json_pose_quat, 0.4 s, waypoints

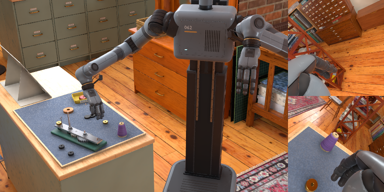R 309 -501 75, 1 0 -100, 72 69 0, 38, tips 17 20 123, 26 73 125, 6 74 125, -13 40 67. L 560 216 436, 0 1 -100, -100 1 0, 96, tips 17 13 122, 29 -106 123, 6 -107 125, -18 -107 121. Base. Camera 1977 252 1094, -85 -26 -45, -27 96 -3
{"right": {"position": [0.309, -0.501, 0.075], "rotation": [0.003, 0.393, 0.920, -0.001], "gripper": 0.038, "thumb": [0.017, 0.020, 0.123], "index": [0.026, 0.073, 0.125], "middle": [0.006, 0.074, 0.125], "ring": [-0.013, 0.040, 0.067]}, "left": {"position": [0.560, 0.216, 0.436], "rotation": [0.002, -0.704, 0.710, 0.004], "gripper": 0.096, "thumb": [0.017, 0.013, 0.122], "index": [0.029, -0.106, 0.123], "middle": [0.006, -0.107, 0.125], "ring": [-0.018, -0.107, 0.121]}, "base": [0.000, 0.000, 0.000]}

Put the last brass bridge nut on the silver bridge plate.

{"right": {"position": [0.289, -0.471, 0.054], "rotation": [-0.001, 0.258, 0.966, -0.001], "index": [0.026, 0.074, 0.125]}}
